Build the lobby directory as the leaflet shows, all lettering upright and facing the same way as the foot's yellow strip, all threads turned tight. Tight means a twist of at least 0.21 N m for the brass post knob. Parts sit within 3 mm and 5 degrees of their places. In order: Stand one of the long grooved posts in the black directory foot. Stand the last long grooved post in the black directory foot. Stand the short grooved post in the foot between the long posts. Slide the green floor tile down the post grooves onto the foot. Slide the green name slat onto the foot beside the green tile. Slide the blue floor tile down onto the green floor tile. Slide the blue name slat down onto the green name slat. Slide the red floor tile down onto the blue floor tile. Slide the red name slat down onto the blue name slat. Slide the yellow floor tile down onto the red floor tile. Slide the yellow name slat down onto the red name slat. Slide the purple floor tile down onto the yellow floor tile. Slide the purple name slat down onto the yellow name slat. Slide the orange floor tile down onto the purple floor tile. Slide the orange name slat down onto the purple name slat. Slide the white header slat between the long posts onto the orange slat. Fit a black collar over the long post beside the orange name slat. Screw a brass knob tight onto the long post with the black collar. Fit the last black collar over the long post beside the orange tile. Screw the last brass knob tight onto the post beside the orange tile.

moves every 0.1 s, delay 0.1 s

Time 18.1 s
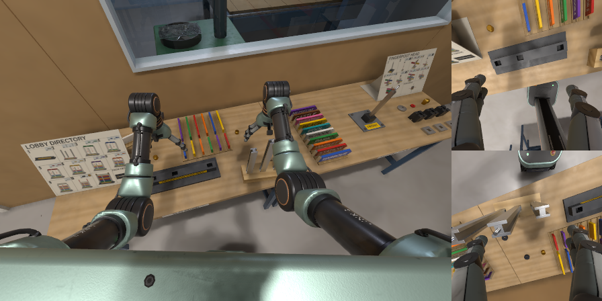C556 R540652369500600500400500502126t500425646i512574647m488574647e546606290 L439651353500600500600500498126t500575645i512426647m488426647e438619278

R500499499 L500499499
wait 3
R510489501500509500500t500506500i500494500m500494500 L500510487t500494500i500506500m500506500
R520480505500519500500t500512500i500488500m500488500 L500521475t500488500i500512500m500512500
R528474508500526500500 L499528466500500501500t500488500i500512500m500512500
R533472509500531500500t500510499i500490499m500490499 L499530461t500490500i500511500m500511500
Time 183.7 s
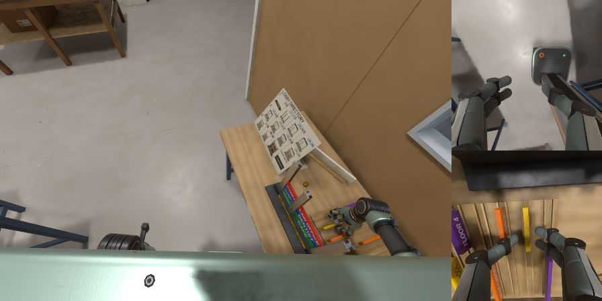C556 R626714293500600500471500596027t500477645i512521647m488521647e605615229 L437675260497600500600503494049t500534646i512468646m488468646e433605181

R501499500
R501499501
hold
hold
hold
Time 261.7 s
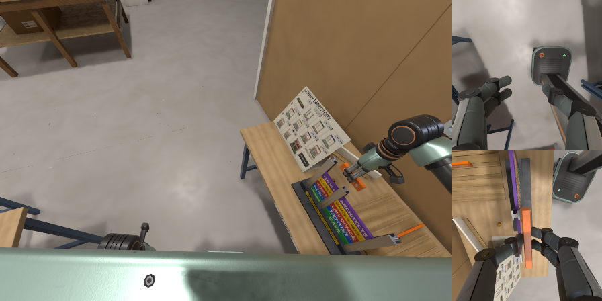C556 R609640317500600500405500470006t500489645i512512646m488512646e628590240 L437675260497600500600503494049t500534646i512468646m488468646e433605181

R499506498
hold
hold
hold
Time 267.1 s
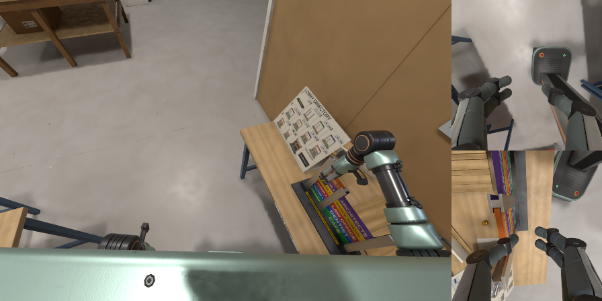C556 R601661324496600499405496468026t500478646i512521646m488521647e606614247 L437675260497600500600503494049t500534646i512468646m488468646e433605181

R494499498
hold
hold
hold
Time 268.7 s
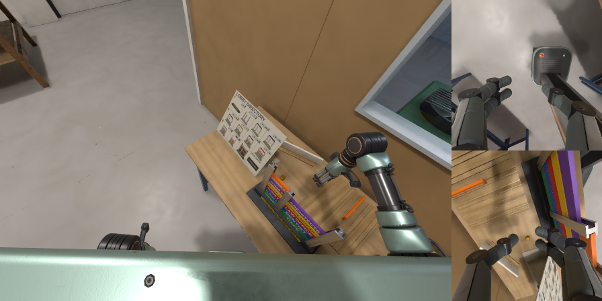C556 R596661323495600498405495468026t500478646i512521646m488521647e607615245 L437675259497600500600503494049t500534646i512468646m488468646e434605185

B532472450
B526478461
B516486475
hold
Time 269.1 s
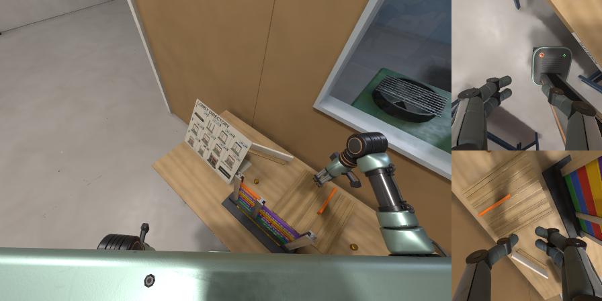C557 R595661322495600498405495468026t500478646i512521646m488521647e602615244 L436674259497600500600503494049t500534646i512468646m488468646e431604180

hold
hold
hold
hold
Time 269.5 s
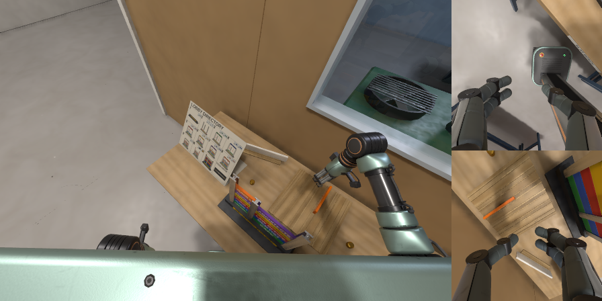C556 R596661323495600498405495468026t500478646i512521646m488521647e604616246 L437675259497600500600503494049t500534646i512468646m488468646e432604181

hold
hold
hold
hold
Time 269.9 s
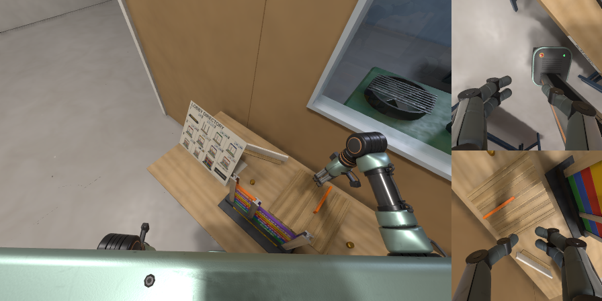C556 R596661323495600498405495468026t500478646i512521646m488521647e603616245 L437675259497600500600503494049t500534646i512468646m488468646e432605181

hold
R499501499 L499502499
R500509500e500509500 L500509500e500509500
R500517500e500518500 L500517500e500518500
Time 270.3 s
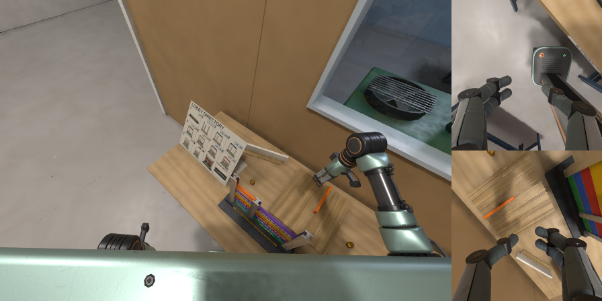C556 R596661323495600498405495468026t500478646i512521646m488521647e603616246 L437675260497600500600503494049t500534646i512468646m488468646e433605182

R500520499e501521500 L500520500e500521500
R499519499e501520500 L499519499e500521500
R499513499e501516500 L499514499e500516500
hold
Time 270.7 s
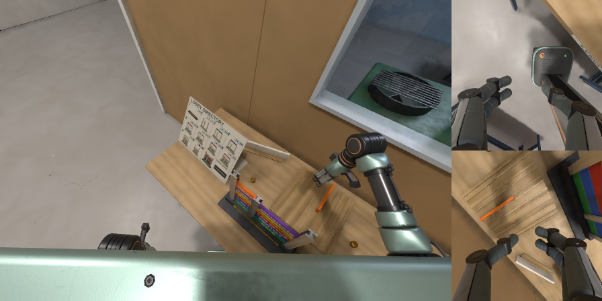C556 R596662323495600498405495468026t500478646i512521646m488521647e603616245 L437675260497600500600503494049t500534646i512468646m488468646e433605181

hold
hold
hold
R501502500500502500500
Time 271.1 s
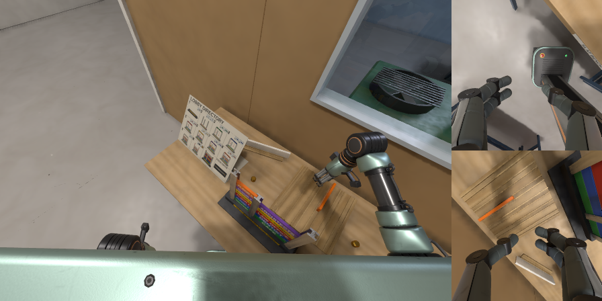C556 R596661323495600498405495468026t500478646i512521646m488521647e603616246 L437675260497600500600503494049t500534646i512468646m488468646e433605181

R508513501500510500500
R517526501500519499500
R525538502500526498500
R530544503500531498500 L500500499
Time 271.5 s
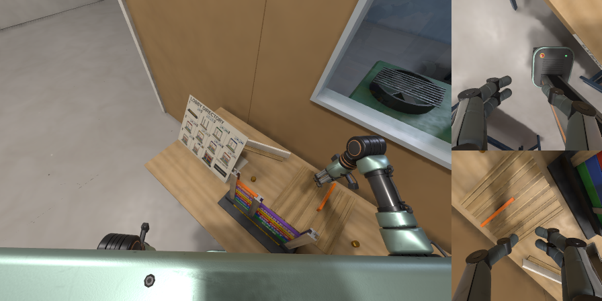C556 R600667323496600499402495482026t500478646i512521646m488521647e604616245 L437675260497600500600503494049t500534646i512468646m488468646e433605181

R531546504500534498500
R532546504500534498500
R531545504500533498500
R529543504501532498500
